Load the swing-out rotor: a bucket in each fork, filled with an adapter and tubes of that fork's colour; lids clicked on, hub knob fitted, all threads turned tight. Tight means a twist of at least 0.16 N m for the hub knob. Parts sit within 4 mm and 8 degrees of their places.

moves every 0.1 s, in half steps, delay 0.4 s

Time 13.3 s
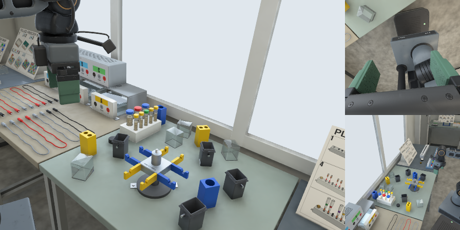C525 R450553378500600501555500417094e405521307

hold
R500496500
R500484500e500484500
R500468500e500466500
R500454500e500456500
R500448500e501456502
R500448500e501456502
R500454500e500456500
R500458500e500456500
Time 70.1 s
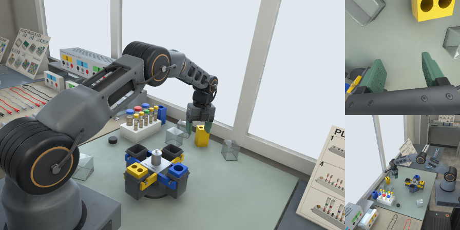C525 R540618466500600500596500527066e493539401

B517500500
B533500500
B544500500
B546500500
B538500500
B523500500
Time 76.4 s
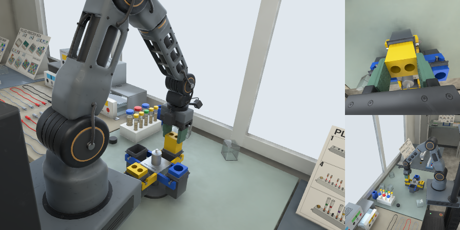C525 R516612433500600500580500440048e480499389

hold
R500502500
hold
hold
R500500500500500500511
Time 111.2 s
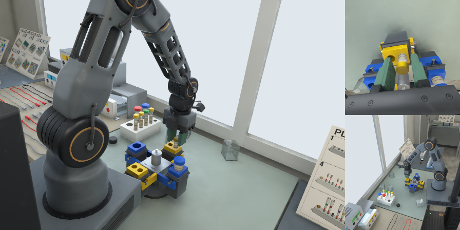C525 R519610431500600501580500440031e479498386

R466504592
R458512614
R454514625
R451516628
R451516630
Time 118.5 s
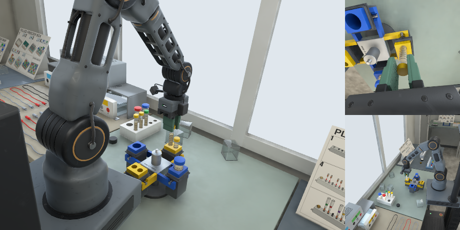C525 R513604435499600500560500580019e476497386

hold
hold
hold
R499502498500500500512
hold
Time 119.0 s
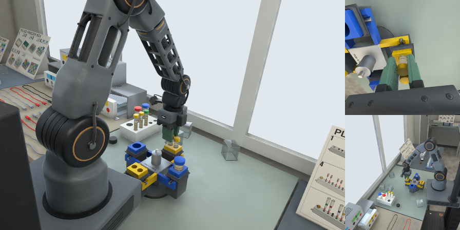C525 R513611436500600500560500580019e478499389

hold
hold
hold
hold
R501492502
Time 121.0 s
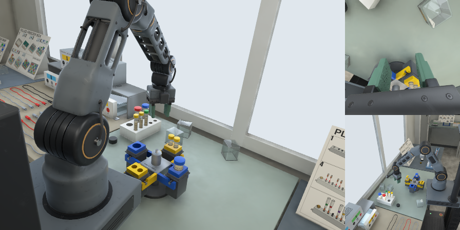C525 R497606475500600499599500515046e475506406

R462512602502556499500
R466510587500550500500
R473510571500540500500
R480508558503532501500
R487504542503524501500
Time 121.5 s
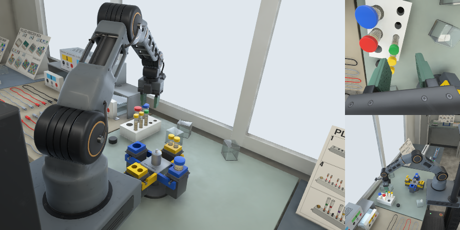C525 R487609501500600500594500465046e472523425

R492502527502516499500
R495502515500508500500
hold
hold
R500500500
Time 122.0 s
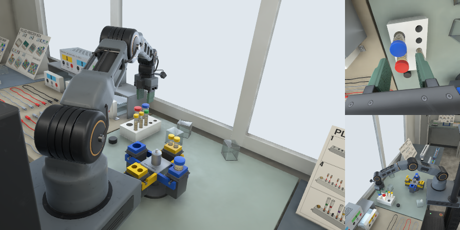C525 R482611515500600500580500441046e471537434

hold
R501506502
R507516506
R507530508
R505540507
R503540503502500499492
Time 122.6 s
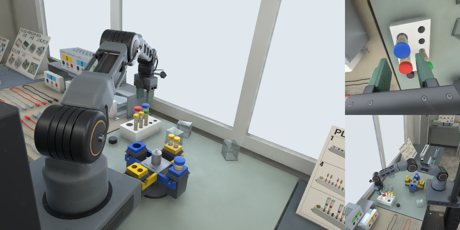C525 R481611516499600500580501440046e471538435

R503532501
R500518500500500500500
hold
R500502500
hold
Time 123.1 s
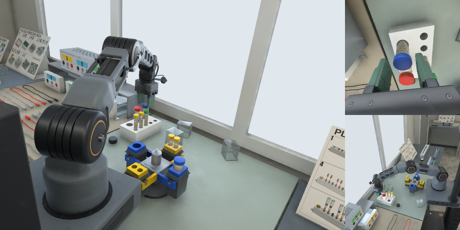C525 R483619517500600501580501440046e471543437

R500500500500500500485
hold
hold
hold
hold
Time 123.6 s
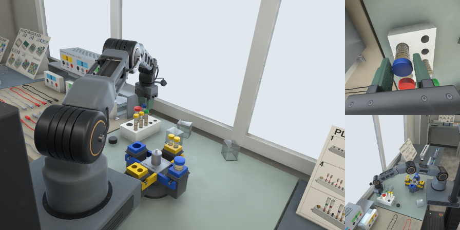C525 R483621517500600501580501440034e471544437

hold
R500486500
R500468500
R500438500
R500412500
R502392499
R501386497
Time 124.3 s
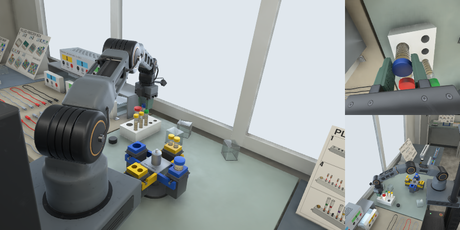C525 R483619517500600501580501440032e471543436

R500402489
R501424476
R502454447
R505478416
R504492388
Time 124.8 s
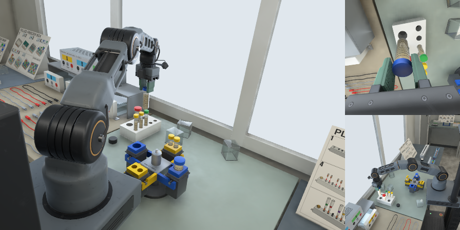C525 R483594517500600501580501440032e471534432

R504498373
R506502366
R505502364
R505502370
R505502379
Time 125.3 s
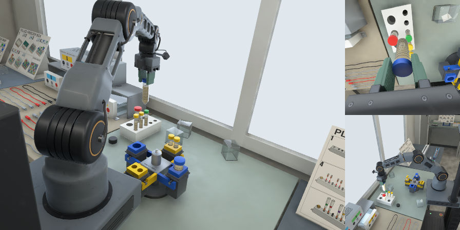C525 R484586497500600501580501440032e469510413

R504502399
R502502419
R502502445
R502500469
R503500486
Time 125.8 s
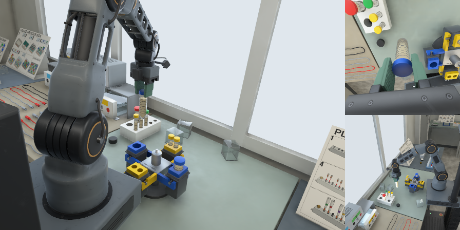C525 R485586464500600501580501440032e466496388

hold
hold
hold
B496500500
B485500500
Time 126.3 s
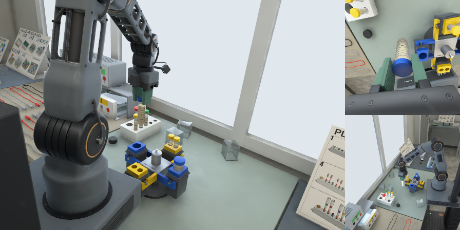C525 R486586453500600501580501440032e465494382

B469500500
B457500501
B454500501
B460500501
R501500502 B474500500
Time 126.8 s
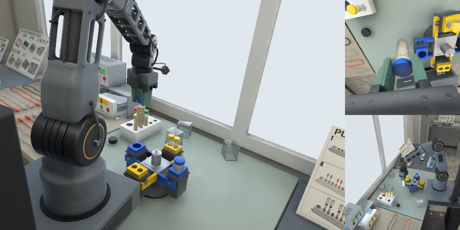C525 R483587448500600500580500440032e462494376

hold
hold
hold
hold
hold
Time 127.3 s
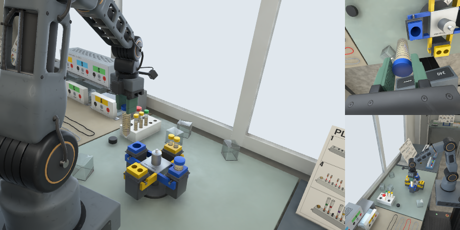C525 R475586432500600501580501440032e455494361

hold
R515502494
R529502486
R542506481
R544512482
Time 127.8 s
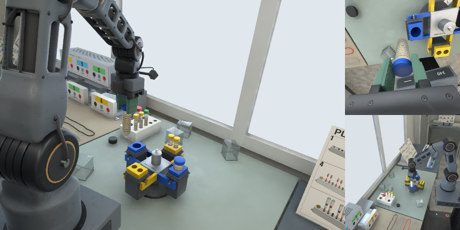C525 R476586433500600501580501440032e455494361

R531520487
R515528494
R506538498
R502548499
R500560500
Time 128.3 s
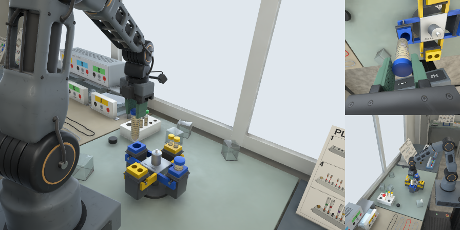C525 R485589429499600501580501440032e457495362

R498568501
R498562501
R500550500
R500536500
R500524500
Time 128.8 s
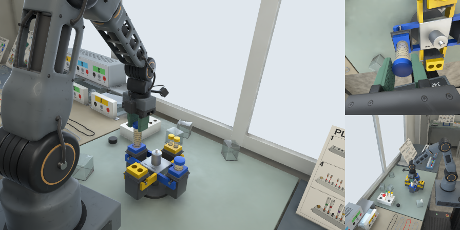C525 R485605429500600500580500440032e461497369

R500512500
hold
hold
R500500500500500500512
hold
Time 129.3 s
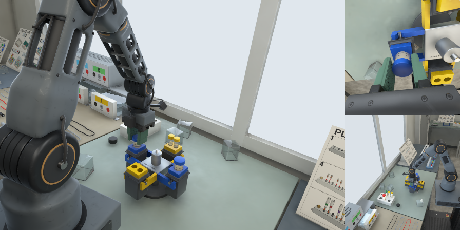C525 R485612429500600501580500440032e463500375

hold
hold
hold
hold
R500494500
R500482500
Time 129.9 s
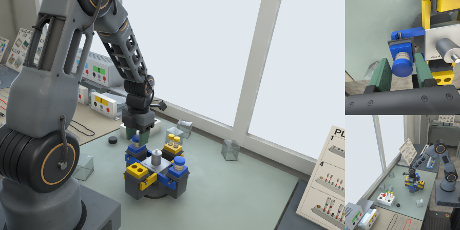C525 R485612429500600501580501440044e463500375

R501466502
R499452507
R495458526500500500489
R491478553
R486500583
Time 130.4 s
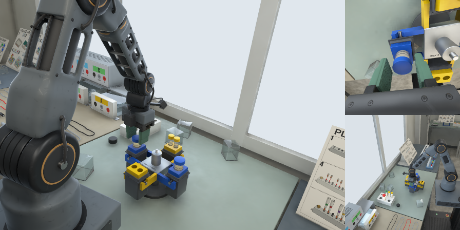C525 R485608429500600501580501440044e462499372

R481510607
R478514621
R478518626
R479520623
R478520617
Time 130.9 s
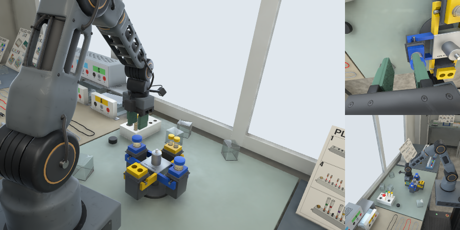C525 R482604449500600500580500440033e462502380

R481516601
R486514581
R490510560
R494506539
R498502520
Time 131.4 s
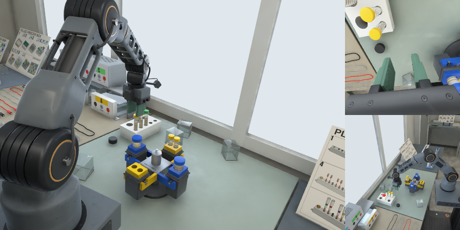C525 R476608478500600500580500440033e462519402

hold
hold
R500500500
hold
R502506504
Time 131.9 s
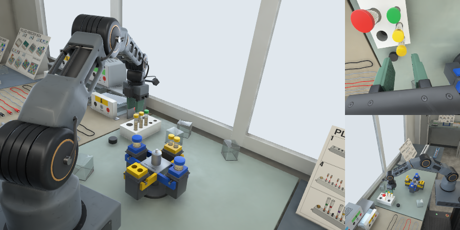C525 R475610485500600501580501440033e462527408

R505518507
R506532509
R505540507
R503540503500500500492
R501530502
R500518500
R500506500
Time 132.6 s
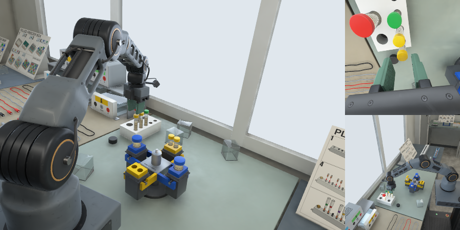C525 R476614487500600501580501440033e462531410

hold
hold
R500500500500500500485
hold
hold
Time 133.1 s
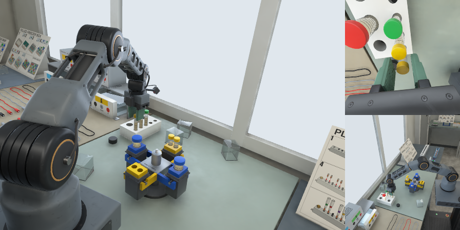C525 R476620487500600501580501440025e463533411

hold
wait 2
R500486500
R500468500
R500440500
R500422496
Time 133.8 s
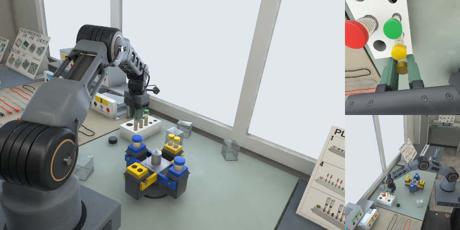C525 R476620487500600501580501440019e463533411

R501422482
R505432464
R509438432
R510442403
R512442385
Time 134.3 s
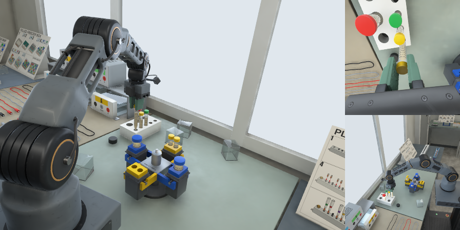C525 R476605486500600501580501440019e462525406

R513442383
R513440383
R512442381
R512446376
R513456374
